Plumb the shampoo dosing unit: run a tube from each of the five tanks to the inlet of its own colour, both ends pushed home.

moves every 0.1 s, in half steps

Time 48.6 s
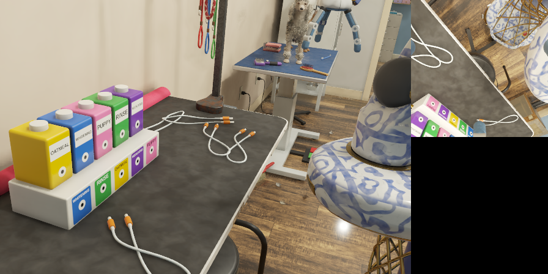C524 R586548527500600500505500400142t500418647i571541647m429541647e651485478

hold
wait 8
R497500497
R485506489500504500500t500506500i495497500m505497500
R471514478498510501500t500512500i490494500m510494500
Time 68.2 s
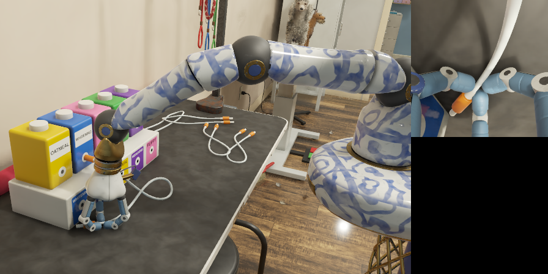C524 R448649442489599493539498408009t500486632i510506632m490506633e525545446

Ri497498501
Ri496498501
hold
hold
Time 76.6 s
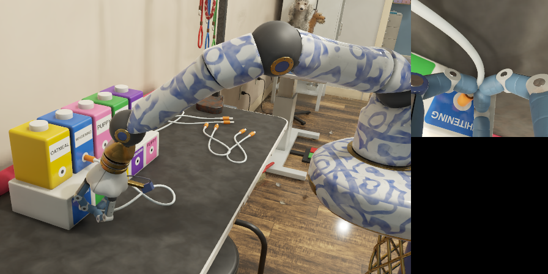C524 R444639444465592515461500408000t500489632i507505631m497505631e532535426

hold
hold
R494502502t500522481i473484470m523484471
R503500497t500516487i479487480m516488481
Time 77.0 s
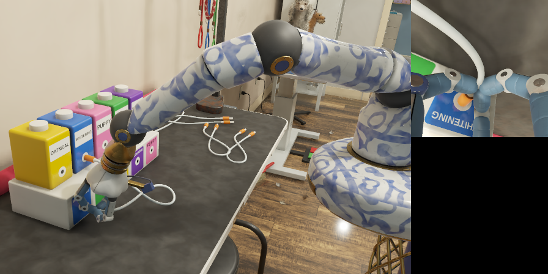C524 R444639444464592515461500408000t500489632i507505631m497505631e532534426

R506500498t500503496i495496494m501496495
R506502498t500494500i507503500m489503501
R506500498t500493500i509505501m487504502
R507500496t500493501i510505502m487505503
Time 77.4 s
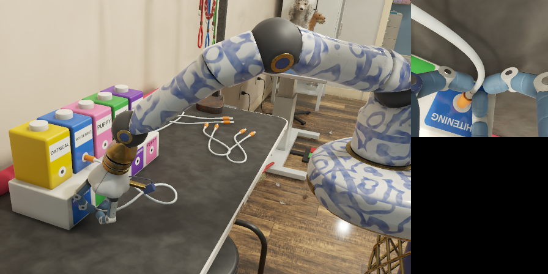C524 R445639444464592515461500408015t500483632i513508632m487507632e532533425

R507498496t500497501i506503502
R509496495m497502501
R507480496500506500500t500496500i504502500m497502500
R509460498499512498500
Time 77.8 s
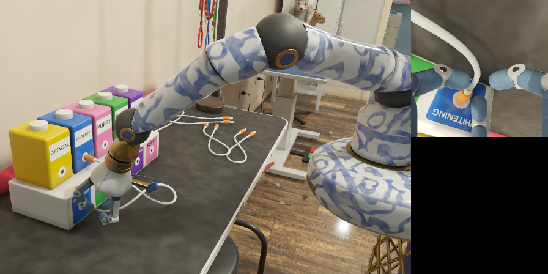C524 R447636443465592516458500409026t500479633i518510633m481510633e533531424

R510432497499518498500e522466476
R512410498499522496500e529460473
R519400510498532494500
R527408529496542495500
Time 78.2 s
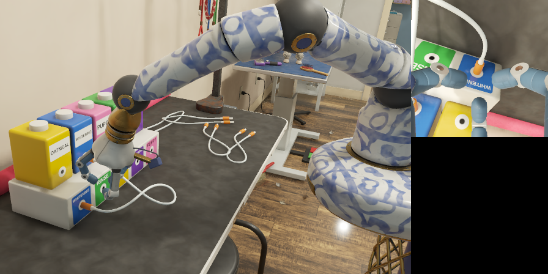C524 R450617444470593520441499419030t500477633i520511632m480511633e539522419

R536436561495550497500
R542470585495554497500
R543490600493556495500
R544498602493556495500e489498525
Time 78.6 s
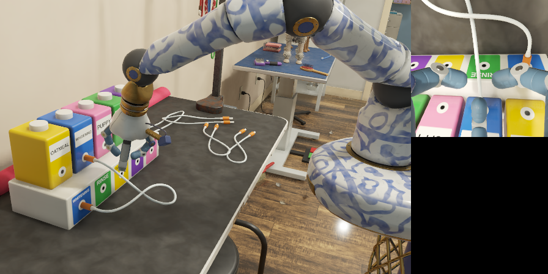C524 R459611462481595525414496448030t500477633i520511632m480511633e541516422

R545500603495554497500e487502524
R545500603493554498500e485502531
R545500603493554498500
R545500603494554500500
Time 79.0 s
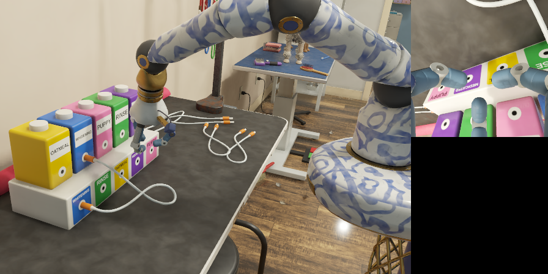C524 R470611484492596525401495487030t500477633i520511632m480511633e538516429

R545500603494554502500
R545498603494554502500
R544498602494552502500
R545500603494554502500e481514555
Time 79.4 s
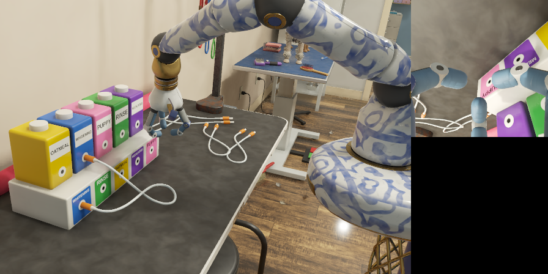C524 R480611506499598522404493527030t500477633i520511632m480511633e534516440

R546500605494554502500
R545500603495554504500
R546504605497552505500
R545508603497550505500
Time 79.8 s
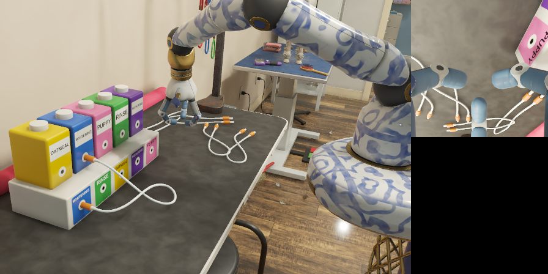C524 R489611526503598518419492558030t500477633i520511632m480511633e531519454

R544514602497550505500e490530572
R544520602497548505500
R544524599500546506500
R546528598500544506500
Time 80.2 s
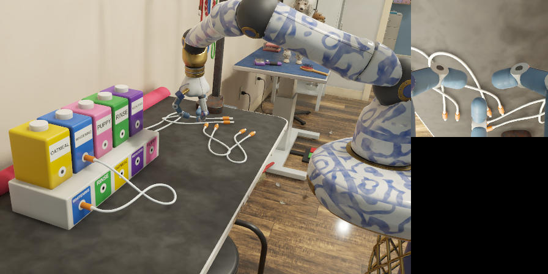C524 R500616550505599514449490586030t500477633i520511632m480511633e530526471

R541526589500538506500
R533522574500532506500
R524516553501524504500
R514510532503514503500
